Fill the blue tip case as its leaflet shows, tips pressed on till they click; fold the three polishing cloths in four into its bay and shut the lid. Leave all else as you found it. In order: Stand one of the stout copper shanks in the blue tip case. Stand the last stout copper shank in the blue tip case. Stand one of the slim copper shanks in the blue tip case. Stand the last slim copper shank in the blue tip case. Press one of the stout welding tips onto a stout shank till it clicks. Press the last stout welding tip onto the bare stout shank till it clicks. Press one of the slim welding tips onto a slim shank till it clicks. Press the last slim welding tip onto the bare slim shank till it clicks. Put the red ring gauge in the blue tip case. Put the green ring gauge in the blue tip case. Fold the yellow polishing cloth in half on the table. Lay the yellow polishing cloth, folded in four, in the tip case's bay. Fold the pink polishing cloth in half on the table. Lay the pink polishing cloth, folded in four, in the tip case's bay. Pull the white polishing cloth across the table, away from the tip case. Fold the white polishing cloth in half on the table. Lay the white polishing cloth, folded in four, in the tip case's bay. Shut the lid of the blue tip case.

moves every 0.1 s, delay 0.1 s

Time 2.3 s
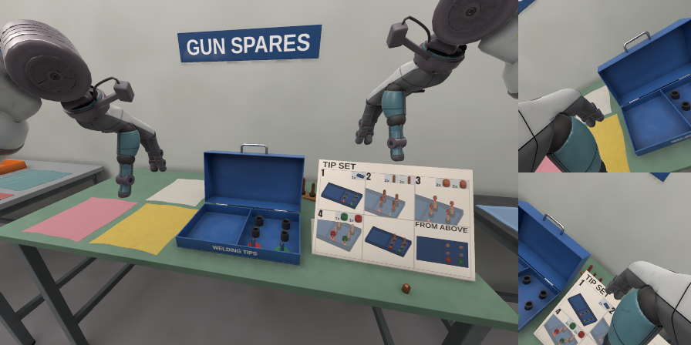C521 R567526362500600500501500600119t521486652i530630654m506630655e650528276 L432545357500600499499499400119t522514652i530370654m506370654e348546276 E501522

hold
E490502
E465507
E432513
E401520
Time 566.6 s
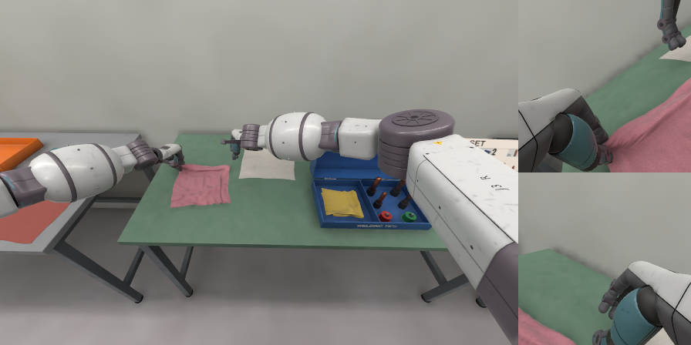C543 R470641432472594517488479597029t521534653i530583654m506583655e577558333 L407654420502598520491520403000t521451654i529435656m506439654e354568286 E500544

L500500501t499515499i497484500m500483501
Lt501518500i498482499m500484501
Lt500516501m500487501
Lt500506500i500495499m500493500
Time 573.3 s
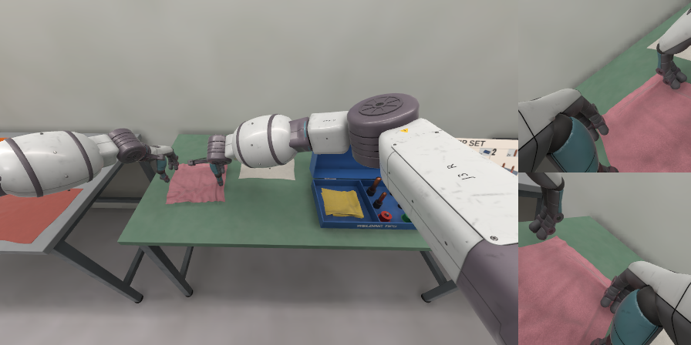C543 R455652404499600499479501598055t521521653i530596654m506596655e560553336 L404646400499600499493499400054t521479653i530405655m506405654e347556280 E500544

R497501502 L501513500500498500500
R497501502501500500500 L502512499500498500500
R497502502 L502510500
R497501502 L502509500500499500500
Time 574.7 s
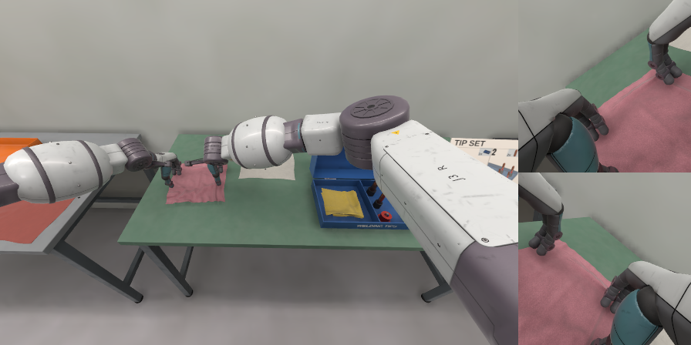C543 R453653405500600500479500598055t521521653i530596654m506596655e557554336 L406654400500600499497499400054t521479653i530405655m506405654e349560282 E500544

R500504500 L500504500
R500503500 L500503500
R500503500 L500503500
R500503500 L500503500
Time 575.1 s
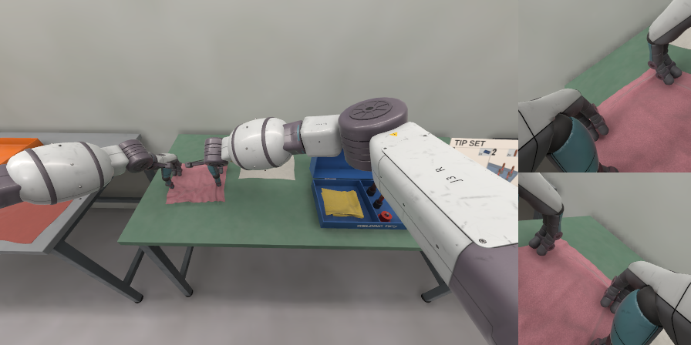C543 R453655405500600500479500598055t521521653i530596654m506596655e557555336 L406655400500600499497499400054t521479653i530405655m506405654e349561282 E500544

R500504500 L500504500
R500504500 L500504500
R500504500 L500504500
L500504500
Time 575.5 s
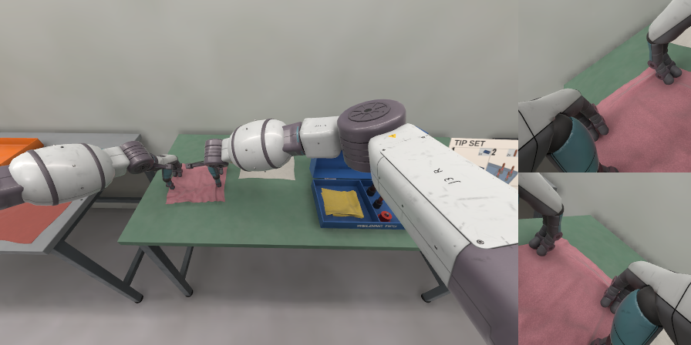C543 R453656405500600500479500598054t521521653i530596654m506595654e556555336 L406657401500600499497499400054t521479653i530405655m506405654e350562282 E500544

L500505500
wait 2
Rm499501500 L499504500
hold
Rt501499499
Lt501501501
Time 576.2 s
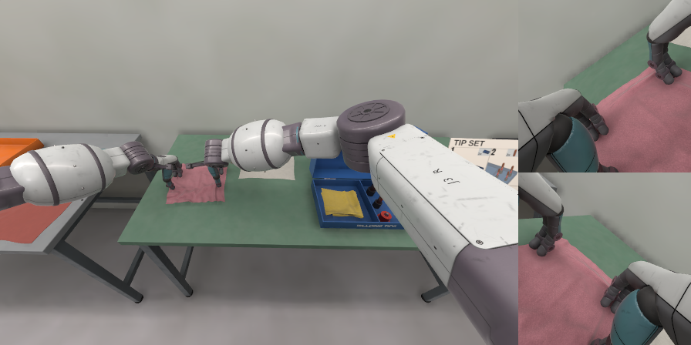C543 R453656405500600500479500598055t521521653i530596654m505596654e556556336 L406657401500600499497499400054t521480653i530405655m506405654e350562283 E500544

Li501499500
R500504500500500499500
Rt500500501 L500504500
Rm501501501
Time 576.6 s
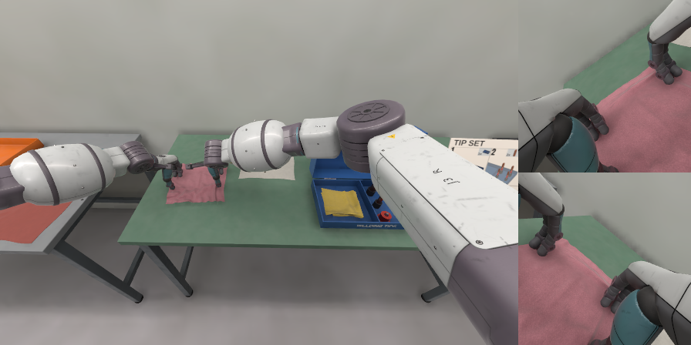C543 R453656405500600501479499598055t522520652i530596654m505596654e556556336 L406657401500600499497499400055t521479654i530404655m506405654e350562283 E500544

Rt499500501 Li499501500
hold
L500504500500500500500
L500504500499500500500
hold
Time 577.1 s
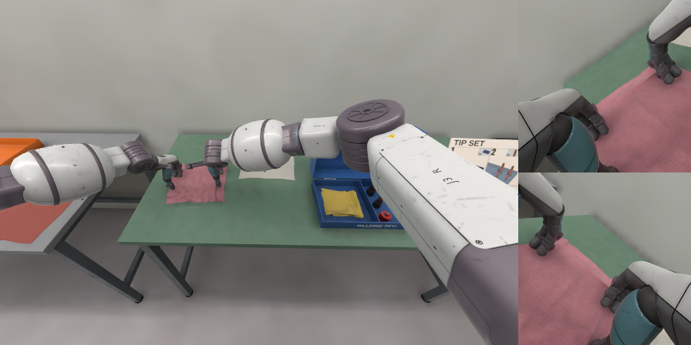C543 R453656405500600500479500598055t522521653i530596654m506596655e556556336 L406657401500600499497499400054t521479654i530405655m506405654e350562283 E500544

R500503500
L499505500
R500504501 Lt500501499
Li501499500
Rm499500500 L500504500t500500499
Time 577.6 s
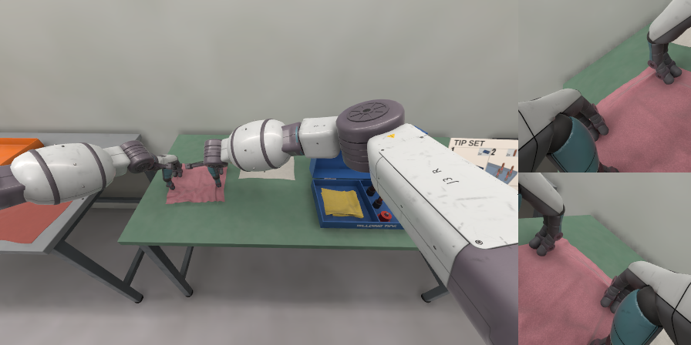C543 R453656406500600500479500598055t522520653i530596654m506596655e556556336 L406657401500600498497498400055t522480653i530405654m506405654e350562283 E500544

R500504500 Lm500499501
L500504500
Li500499501
Lt500499501
Rm501500500 Lm500498501
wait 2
R500505501 Li500498500
